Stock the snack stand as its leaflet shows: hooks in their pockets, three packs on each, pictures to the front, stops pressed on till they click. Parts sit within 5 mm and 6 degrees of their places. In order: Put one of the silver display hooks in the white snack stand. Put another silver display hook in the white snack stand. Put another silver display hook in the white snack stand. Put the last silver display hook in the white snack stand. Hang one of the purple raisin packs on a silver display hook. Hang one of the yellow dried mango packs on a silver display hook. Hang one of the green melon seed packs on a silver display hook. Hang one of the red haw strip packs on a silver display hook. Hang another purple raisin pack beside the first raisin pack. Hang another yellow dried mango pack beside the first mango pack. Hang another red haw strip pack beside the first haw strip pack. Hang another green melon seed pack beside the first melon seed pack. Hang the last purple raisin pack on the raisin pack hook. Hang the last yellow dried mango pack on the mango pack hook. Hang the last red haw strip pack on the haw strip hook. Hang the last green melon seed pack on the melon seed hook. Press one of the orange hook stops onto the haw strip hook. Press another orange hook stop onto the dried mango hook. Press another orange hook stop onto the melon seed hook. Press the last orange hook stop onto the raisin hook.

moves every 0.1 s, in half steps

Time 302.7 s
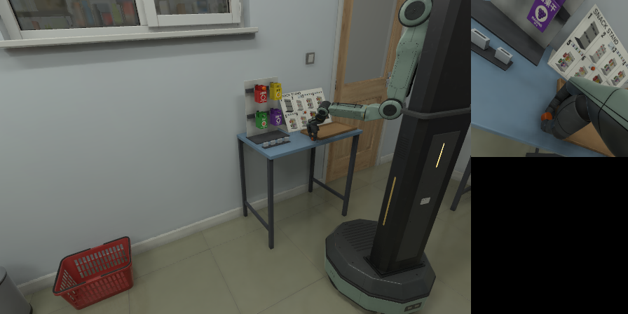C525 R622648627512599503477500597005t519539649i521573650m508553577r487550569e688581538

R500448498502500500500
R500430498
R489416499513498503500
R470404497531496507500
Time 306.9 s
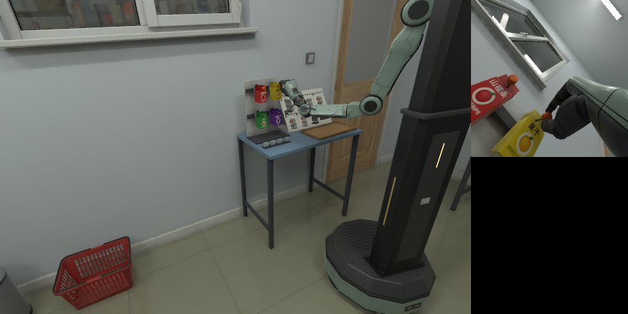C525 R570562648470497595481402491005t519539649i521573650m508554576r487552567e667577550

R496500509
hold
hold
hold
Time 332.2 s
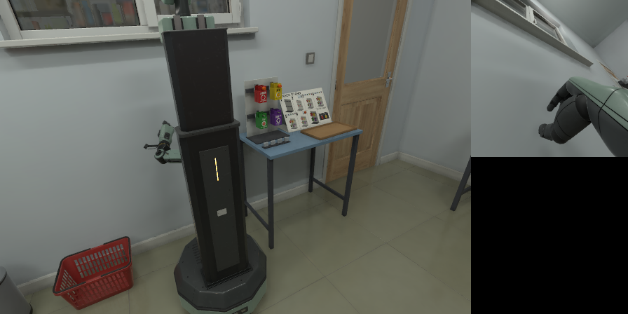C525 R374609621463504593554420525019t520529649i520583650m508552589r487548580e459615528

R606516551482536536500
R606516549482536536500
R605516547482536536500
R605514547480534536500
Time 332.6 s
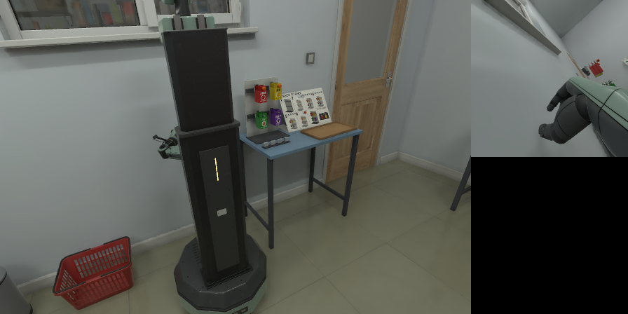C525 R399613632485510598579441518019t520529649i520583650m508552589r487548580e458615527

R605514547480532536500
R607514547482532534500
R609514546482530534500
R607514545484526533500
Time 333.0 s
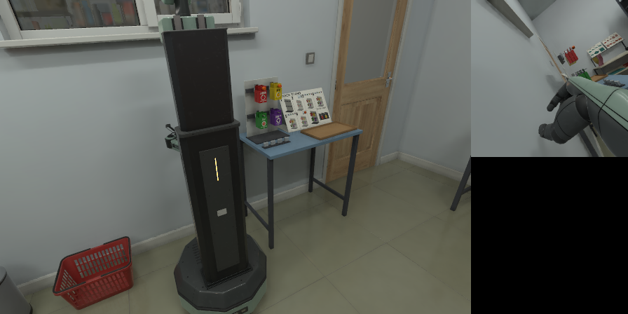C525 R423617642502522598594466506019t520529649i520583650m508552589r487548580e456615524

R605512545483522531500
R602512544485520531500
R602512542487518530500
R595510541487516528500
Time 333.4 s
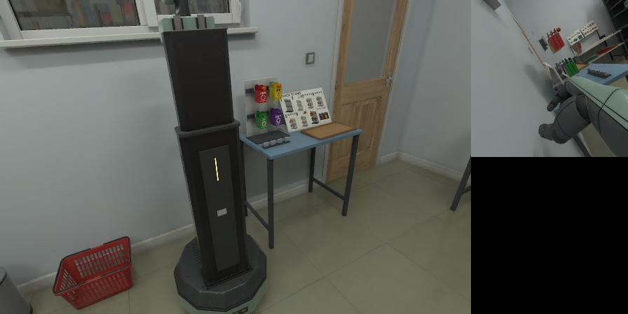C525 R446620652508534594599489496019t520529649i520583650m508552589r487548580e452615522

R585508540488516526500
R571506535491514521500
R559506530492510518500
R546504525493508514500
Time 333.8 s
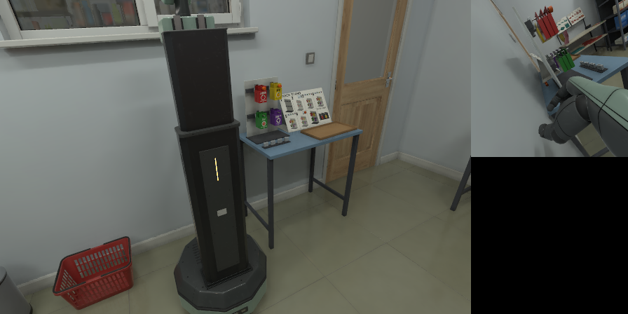C525 R461623659509542590599504488019t520529649i520583650m508552589r487548580e447616527

R534502520496506509500
R520502513497504505500
R507500504499502502500
hold
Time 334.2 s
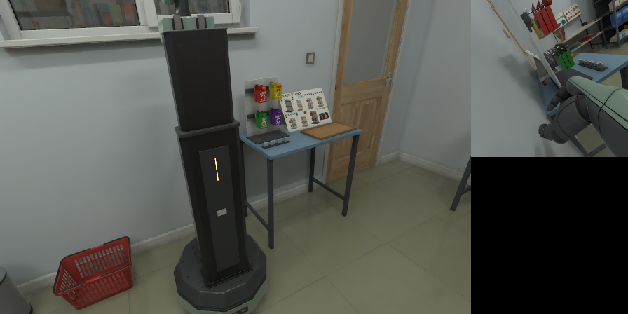C525 R465623661510544589599508485019t520529649i520583650m508552589r487548580e445616530

hold
hold
Rt507503500i499505501m500500502
Rt536519496i499527499m499503521r500499510
Rt558543481i504557489m497541556r498513543
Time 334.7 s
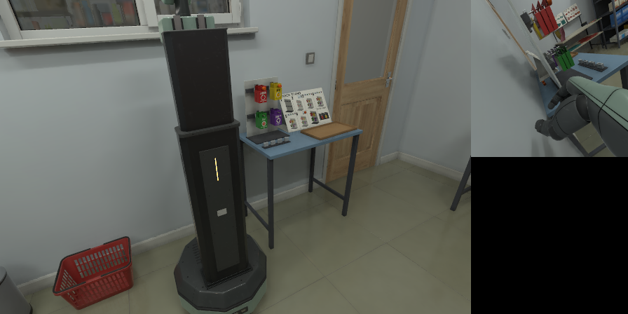C525 R465623661510543589599507485019t541538649i520598650m508552602r487547585e445616530

Rt555564461i507572474m494604549r493565563
Rt523572448i511555473m499625510r491616533
Rt492559454i510530480m501593477r493613493
Rt486532474i508511491
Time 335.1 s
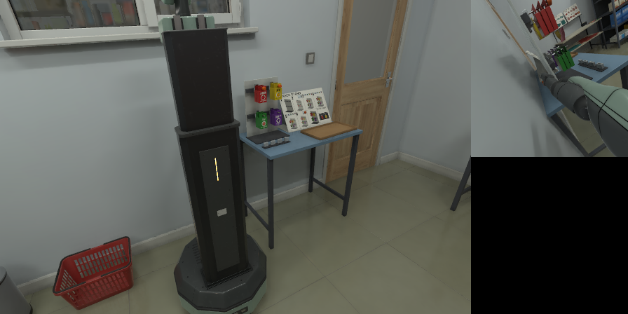C525 R465623661510543590599507485035t579618592i531665623m505679627r478663627e445616530

Ri504508493m501510490
Rt493503500i502506494
R503502512502498501500
R510508530509498502500
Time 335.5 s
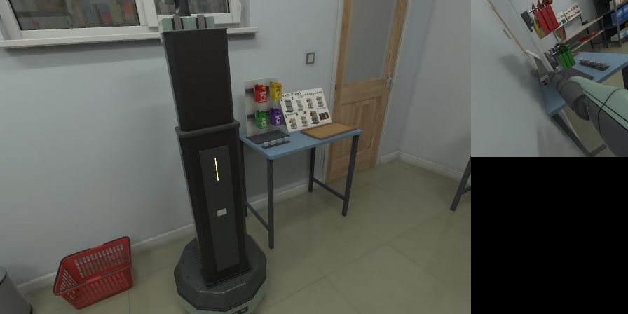C525 R466623663509542590599508486035t569624589i534672616m506683622r478673617e445616531

R517514551513496503500
R523516566516494506500
R525516572518492508500
R524518570518492506500
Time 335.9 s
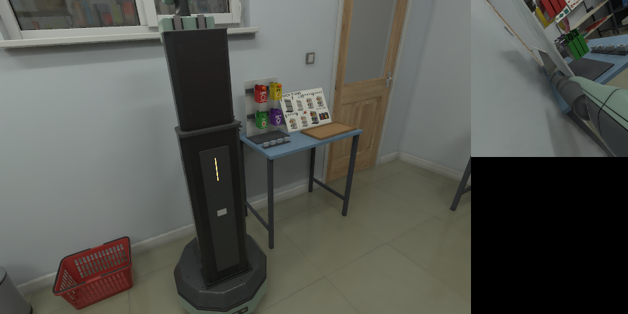C525 R470626678502530595599514493035t569624589i534672616m506684622r478673617e444616538

R522516562514494507500
R520512553512494505500
R514508540509496504500
R511506528507498502500
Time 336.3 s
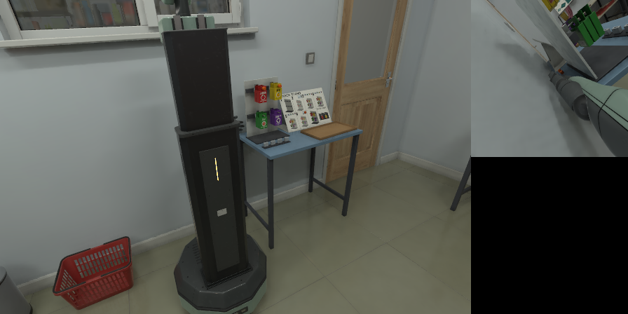C525 R474629689497522598598518499035t569624589i534672616m506684622r478673617e444615547

R507504519505498503500
hold
hold
R504498499
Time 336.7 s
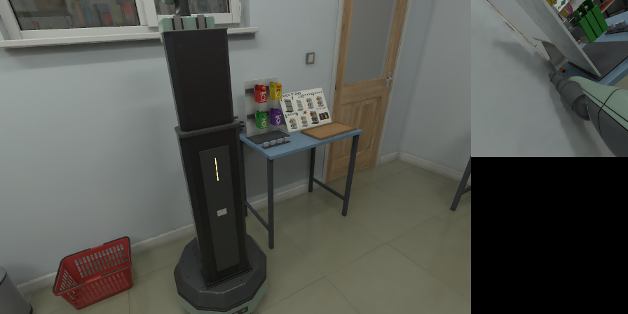C525 R475629691496520598598519500035t569624589i534672616m506684622r478673617e445615549

R520498507498504500500
R542498518498506500500
R561498528496508501500
R576498532497510503500
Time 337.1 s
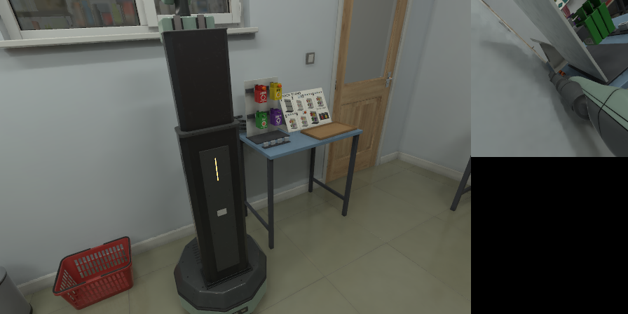C525 R485629696501522598598520495035t569624589i534672616m506684622r478673617e446614554

R584496536497510503500
R584496536495510503500
R579496533495508503500
R574498530497508503500
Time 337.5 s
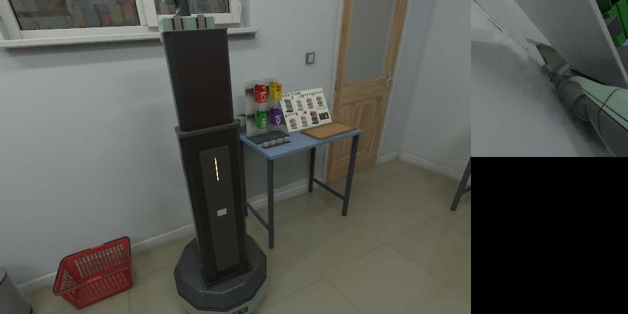C525 R504628704506525597597522488035t568624589i534672616m506684622r478673617e451611566

R569500528497510503500
R565500527497508503500
R565498529497508503500
R567498528497508503500
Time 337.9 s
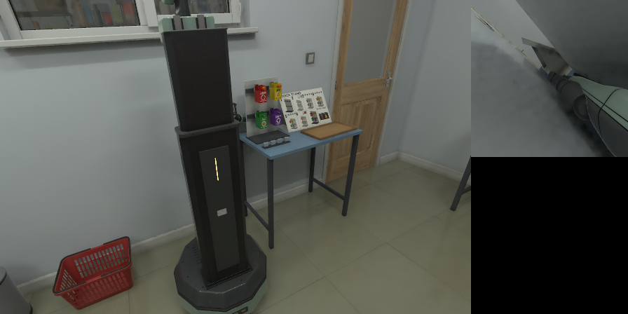C525 R519628710511526596595524482035t568624589i534672616m506684622r478673617e457607576

R563500527497508503500
R558500524497508503500
R546500519496506501500
R532504512496504501500
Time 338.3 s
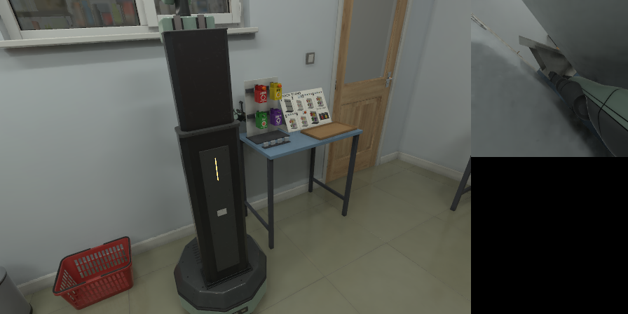C525 R531629715515529595594525478035t568624589i534672616m506684622r478673617e463601586

R518510506
R504516501
R498518499
R496516499
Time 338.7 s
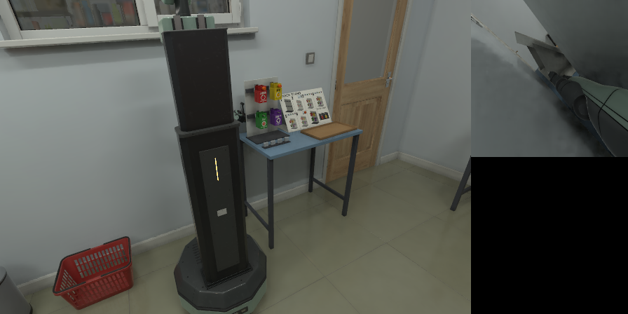C525 R532632715515529594594525477035t568624589i534672616m506684622r478673617e464599588

R489510497
R482504492r498500500
R472502489
R463502485502496500500r496500500
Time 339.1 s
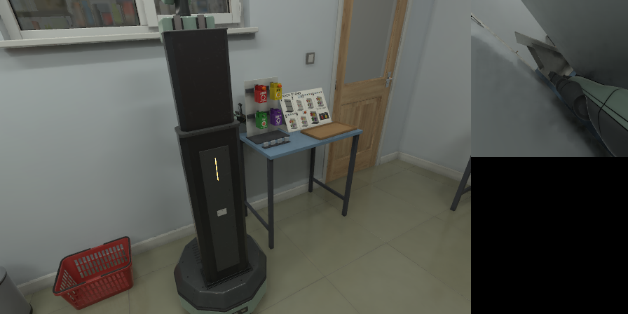C525 R527633713515529594594525477035t569624589i534672616m506684622r479674616e462601586

R451504480504494499500
R442504474504494499500r496499500
R437504473504494499500
R435504473506492499500r495499500
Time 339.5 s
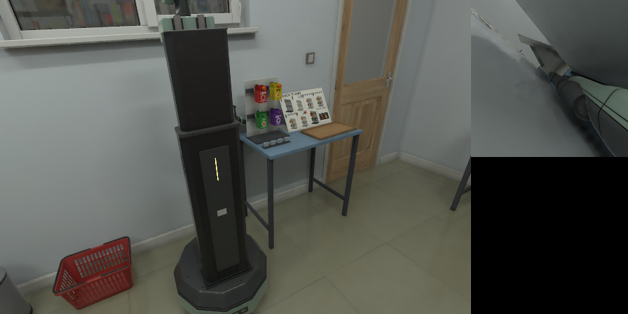C525 R515633708511527596596523482035t569624589i534672616m506684622r479673616e456606577

R437504473506492499500r495499501
R437506473504492499500r496500501
R435506473504492499500r496500501
R437506473504492499500
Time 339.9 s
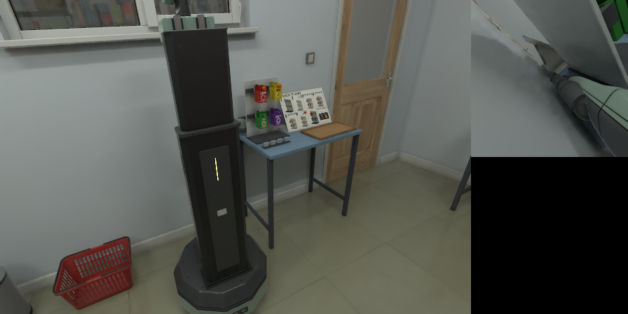C525 R501633702506525597597520488035t568624589i534672616m506684622r478674616e451611566

R437506473504492501500r496499500
R437506471504494501500r495500499
R435506471504494501500r495500499
R435506473504492501500r495499500
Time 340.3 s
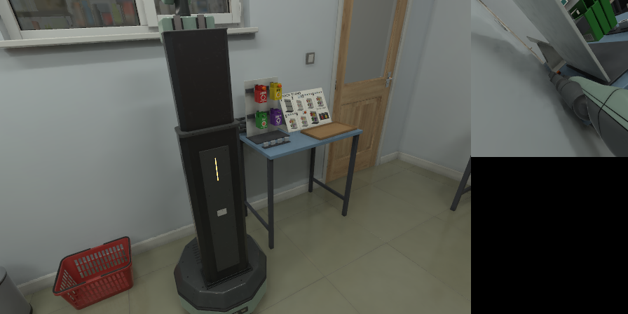C525 R486633696502522597598519494035t569624589i534672616m506684622r478674615e447614557

R440506474504492501500
R446506477502494501500r495498502
R458506482502496501500r495498502
R470506487502496501500r495498503
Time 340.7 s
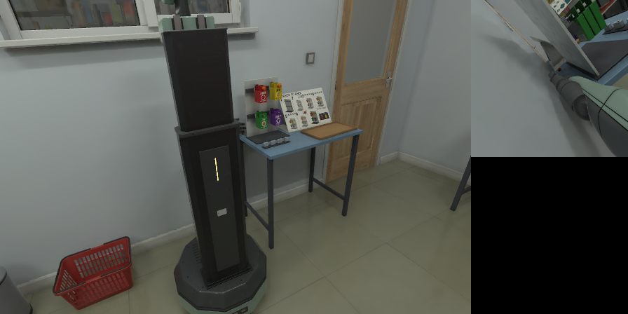C525 R476634691499521598599517498035t568624589i534672616m506684622r478673617e445615550

R484506494
R493504498
Rr495499500
Rr495500500
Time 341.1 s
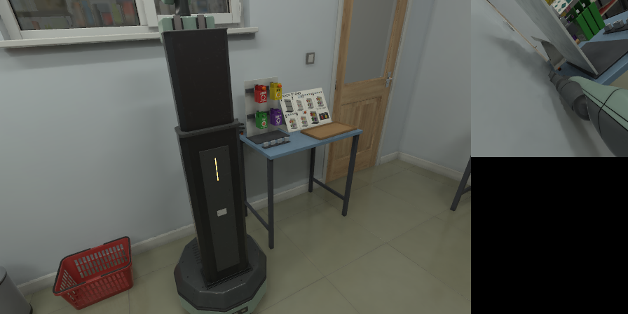C525 R475634691498521598599516499035t568624589i534672616m506684622r478673617e444615549

R500502500
R500496500r495500500
R500488500r495500499
R502478500r496500500
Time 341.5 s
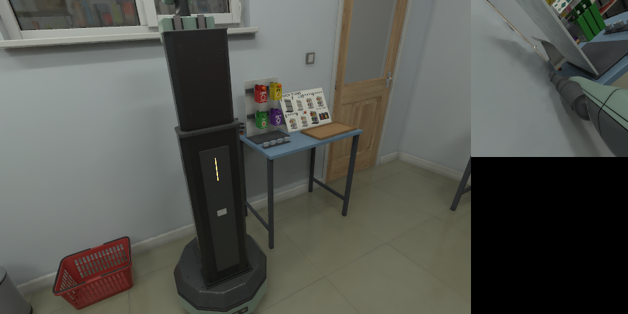C525 R475632691498521598598517499035t568624589i534672616m506684622r473673617e444615549

R504472499501504504500r498500499
R515478496496514507500r503500500
R531488492492524510500r504499500
R542492495490530511500r504502497
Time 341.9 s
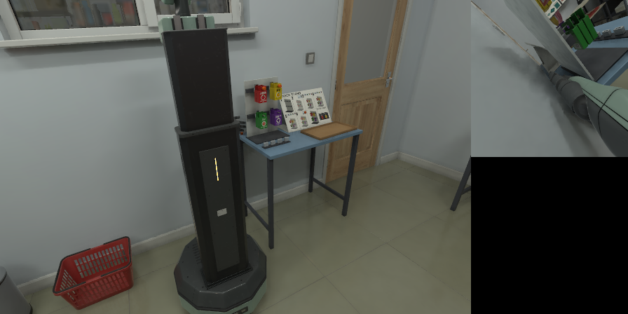C525 R480628689509525596596523485035t568624589i534672616m506684622r476670621e444615551

R552494501490530511500r502499500
R567494520493518506500r501503495
R578498538
R582500547
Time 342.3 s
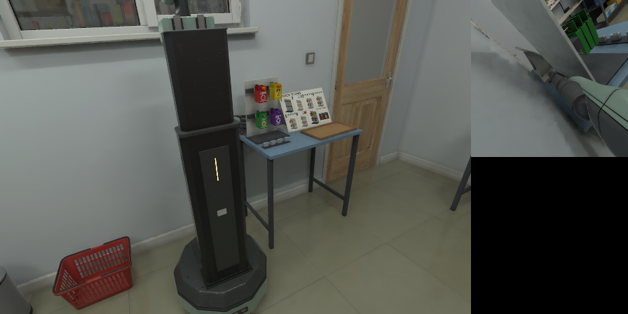C525 R496628695518529594593526474035t568624589i534672616m506684622r478669622e446613562

R582500547
R582498545
R577498542
R570500540
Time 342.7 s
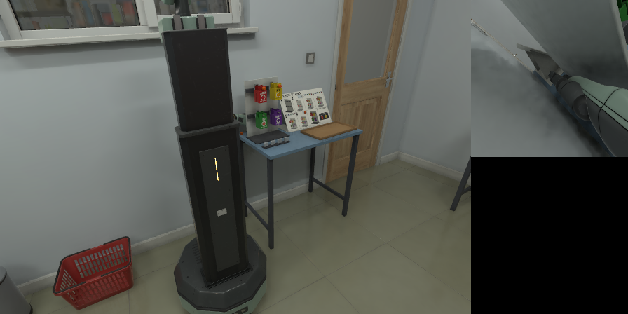C525 R513627705518529594593526474035t568624589i534672616m506684622r478670621e453608573

R567502536
R565502535
R563502535
R563500535
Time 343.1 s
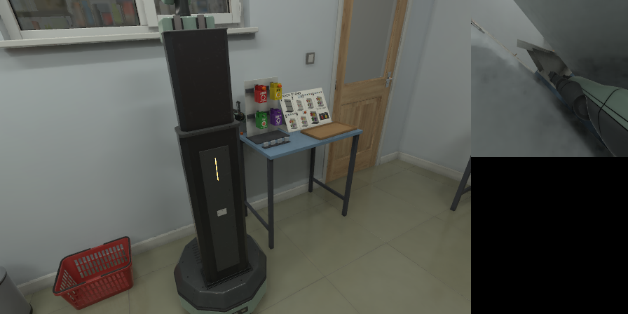C525 R528628713518529594593526474035t568624589i534672616m506684622r478670621e460602584

R563500535
R558502533
R549502529
R534506520
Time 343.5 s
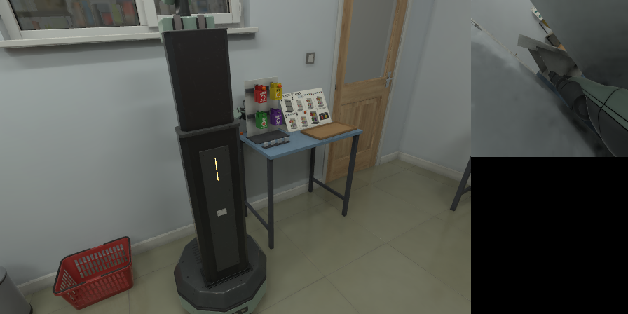C525 R540628720518529594593526474035t568624589i534672616m506684622r478670621e468594594

R517510510
R507516502
R502516501
R496514499
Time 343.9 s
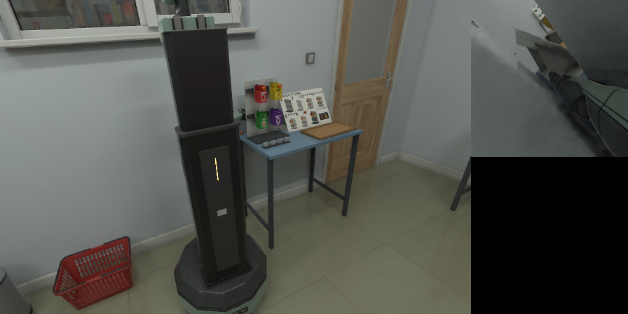C525 R542632721519529594593525474035t568624589i534672616m506684622r478670621e470591597

R491510496
R485508491
R478504487r497504494
R466502480500502502500r496504494
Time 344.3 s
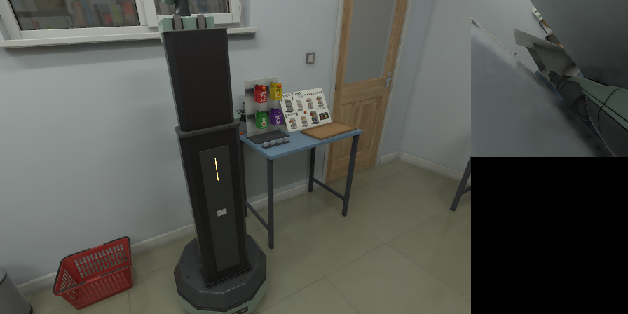C525 R538633719519529594593525474035t568624589i534672616m506684622r480670621e468593595

R454502473r496504493
R444502469r495504493
R440502466r495504493
R438504467r495504492
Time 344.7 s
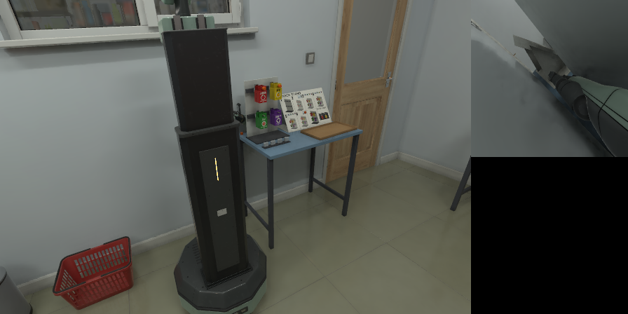C525 R526632712519530594593525473035t568624589i534672616m506684622r479672619e461601585

R440504466r495503492
R440504466r495498499
R438504467r494503494
R438504467r494501498
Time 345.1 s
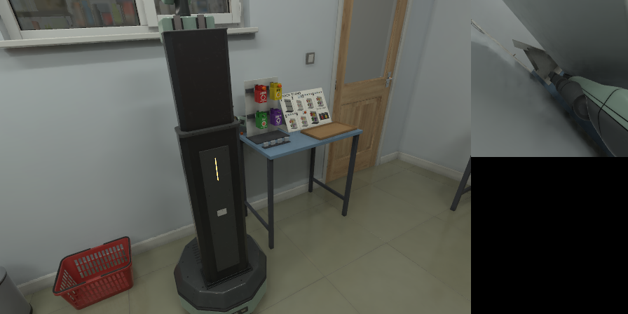C525 R512632704520530593593524473035t568624589i534672616m506684622r478675612e454607575

R438504467r494501498
R438504467r495499501
R440506466r495499502
R439506464r495499503
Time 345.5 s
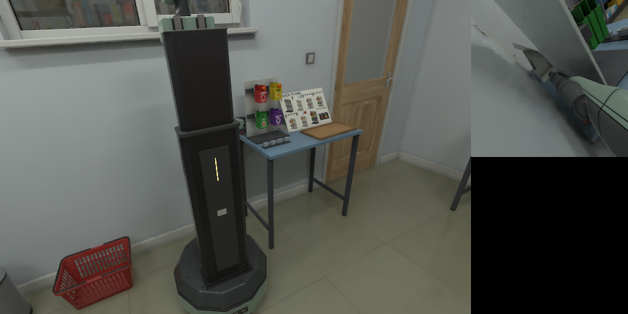C525 R499632696520530594593524473035t568624589i534672616m506684622r478675612e448611566

R440504466
R442504467r494499502
R447506470r494498502
R457506478r494500500
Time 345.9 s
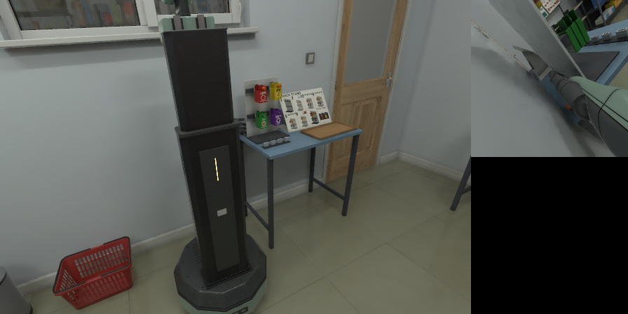C525 R487632689520529594593524473035t568624589i534672616m506684622r478674615e445613558

R469504485r493498502
R483504492
hold
Rr493498502
Rr493498503
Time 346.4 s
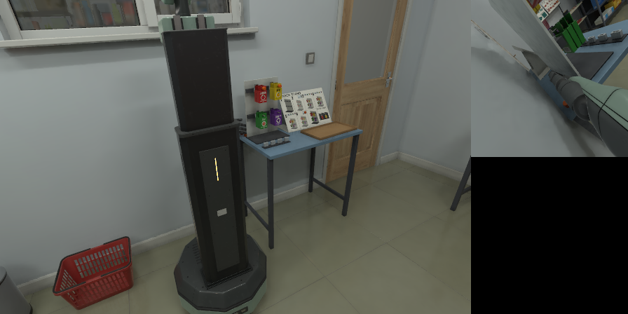C525 R484632688520529594593524473035t568624589i534672616m506684622r478674615e444614556

hold
R498498500
R500488500r493497503
R500480500r495496504
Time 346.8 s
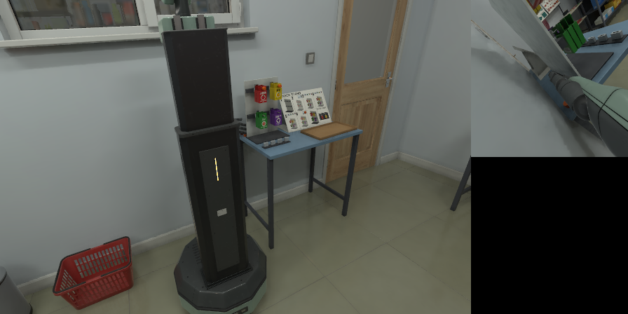C525 R484631688519530594593524473035t568624589i534672616m506684622r474673618e444614556

R498472499r498496503
R489460490501500504500r503502497
R479452476500502506500r505504496
R473446459500504506500r505504496
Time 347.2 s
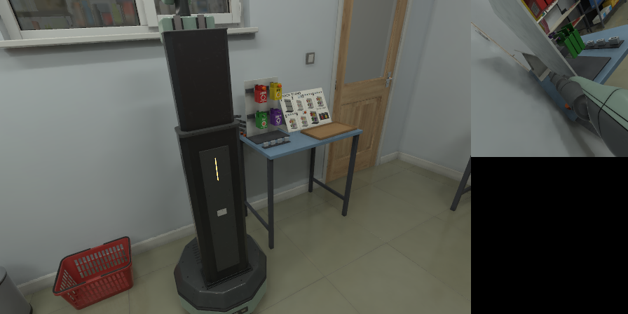C525 R482623685519530593592527472035t568624589i534672616m506684622r474672618e444614554

R473444445498506509500
R485448436498506509500
R498454435498506509500
R509462440498504507500
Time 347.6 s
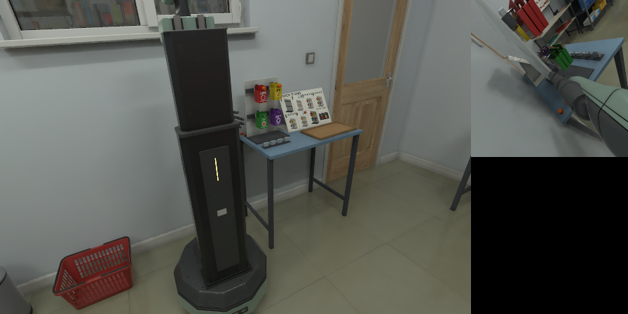C525 R478612671522533592589533467035t568624589i534672616m506684622r477673617e443615547

R514468451499502504500
R515476463499502504500
R509484473
R507492486
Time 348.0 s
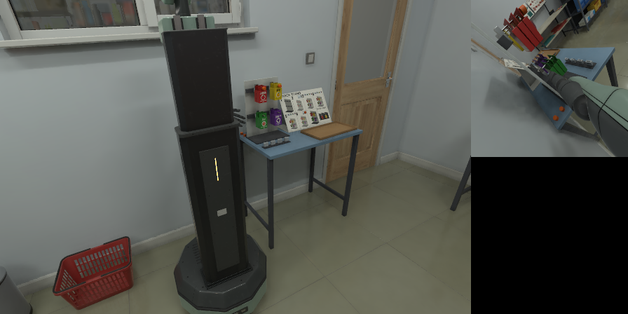C525 R481606662522535591587536466035t568624589i534672616m506684622r477673617e444616542

hold
hold
hold
hold
Rt512491505i497494506m500491509r500498502
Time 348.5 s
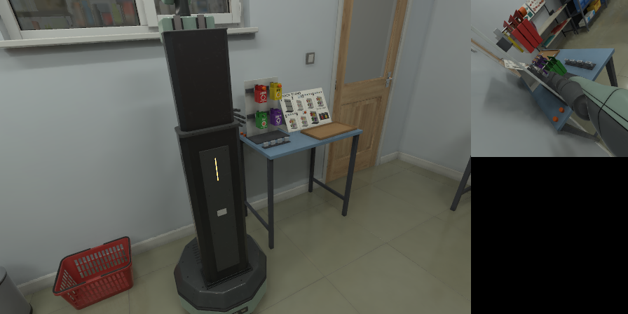C525 R482606662522534591587536466035t569624589i534672616m506683622r477673617e444616542

Rt527463524i492480519m499448528r501475519
Rt518427545i488466526m500392512r505413523
Rt479399555i489466523m502384466r509382482
Rt432397539i493472515m503423441r508405448
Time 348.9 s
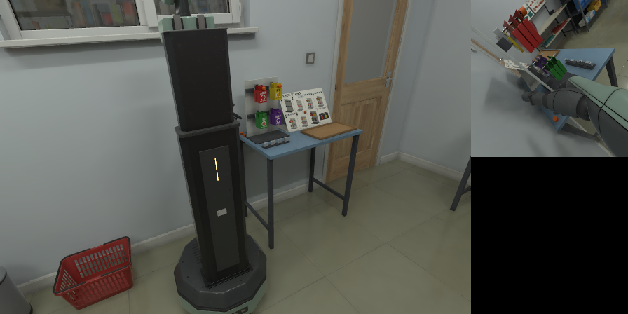C525 R481606662522535591587536466040t579541641i521637643m506563621r483567626e444616542

Rt438432517i497484507r505458445
Rt457463500
Rt483486496m500499495r500498492
Rt491494498r500501494
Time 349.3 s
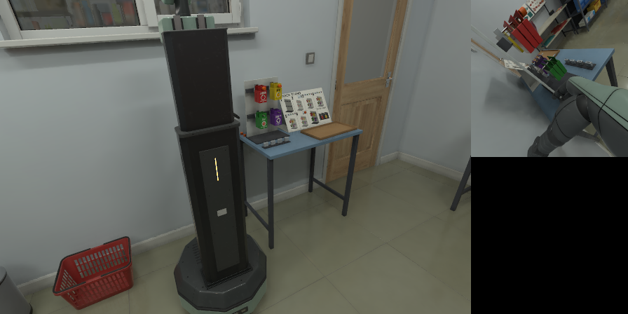C525 R481606662522534591587536466082t522488648i520625648m508553590r486547584e444616542

Rm500500499
hold
hold
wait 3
R502502501491494496500t500507501i500492502
